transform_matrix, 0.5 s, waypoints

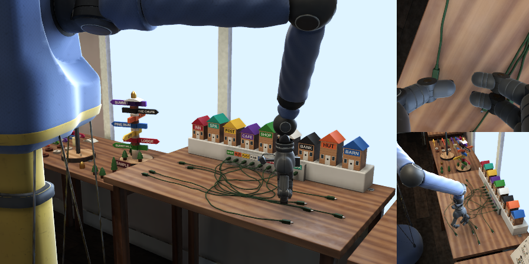R 361 -746 62, 2 -4 -100, 100 6 1, 20, tips 0 -22 159, 15 21 160, -15 21 160. Base. Camera -1038 -843 649, 93 27 -25, 28 -96 0
matrix: -0.057 0.998 0.016 0.361 0.998 0.057 -0.039 -0.746 -0.040 0.014 -0.999 0.062; gripper: 0.020; thumb: 0.000 -0.022 0.159; index: 0.015 0.021 0.160; middle: -0.015 0.021 0.160
base: 0.000 0.000 0.000

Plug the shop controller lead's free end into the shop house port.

matrix: 0.047 0.999 0.001 0.306 0.998 -0.047 -0.038 -0.751 -0.038 0.003 -0.999 0.026
